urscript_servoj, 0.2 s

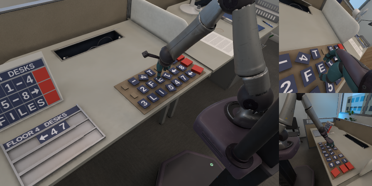R joints -22 35 -2 115 105 -31 -53, 509 78 69, 0 1 -100, 78 -63 0, 48, tips 15 15 124, 24 78 125, 7 78 125, -10 40 66, -22 40 59. Torso joints 629. Base. Camera -141 657 794, 56 -41 -72, -49 -86 10
servoj([-0.3908, 0.6123, -0.0276, 2.0113, 1.8354, -0.5473, -0.9256])
rq_move(128)
set_thumb([0.015, 0.015, 0.124])
set_index([0.024, 0.078, 0.125])
set_middle([0.007, 0.078, 0.125])
set_ring([-0.010, 0.040, 0.066])
set_little([-0.022, 0.040, 0.059])
set_torso([0.629])
set_base([0.000, 0.000, 0.0000])

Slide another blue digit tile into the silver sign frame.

servoj([-0.3112, 0.6433, -0.0499, 1.9602, 1.9820, -0.6201, -0.9429])
set_thumb([0.015, 0.016, 0.124])
set_index([0.023, 0.078, 0.125])
set_little([-0.021, 0.040, 0.058])
